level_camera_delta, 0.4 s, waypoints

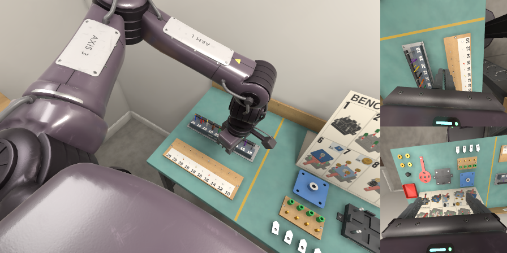R 533 320 75, 0 100 0, -82 0 57, 110. L 131 529 285, 0 100 0, -76 0 -65, 4. Base. Head 35 54. Camera 641, 0 81 58, 100 0 0

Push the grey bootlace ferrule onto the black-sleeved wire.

R500500500 L524500586500500500496 B500500500 E499500
